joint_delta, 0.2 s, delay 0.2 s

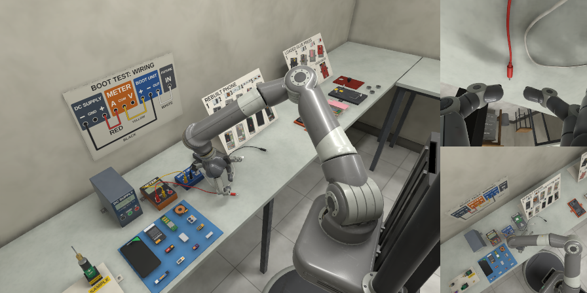R joints 50 60 69 106 156 -106 -34, 495 -69 877, -35 -20 -91, 35 -93 7, 29, tips 0 -28 158, 30 122 159, 0 25 160, -30 125 157. Torso joints 717. Base. Camera 84 592 1721, 43 -64 -63, -85 -52 -6

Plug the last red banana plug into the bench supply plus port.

R488518482495480512504501t500500500i500503498m500500500r500500500 B500500500
